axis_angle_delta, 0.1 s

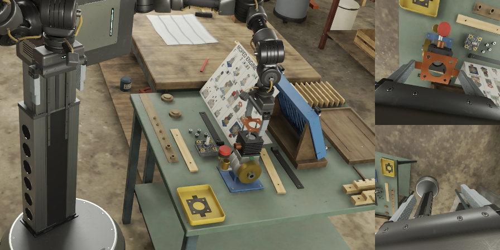R 477 -352 1391, 0 0 -100, 0 -100 0, 110. L 570 405 1062, 0 0 -100, -90 44 0, 105. Base. Camera 1392 -956 2086, -52 63 -57, 69 71 15

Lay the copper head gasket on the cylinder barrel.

right position: 0.0 0.0 0.0
left position: -0.1 0.0 -0.9; rotation: 0.34 -0.94 -0.01 0.1; gripper: 9.9
base: 0.0 0.0 0.0
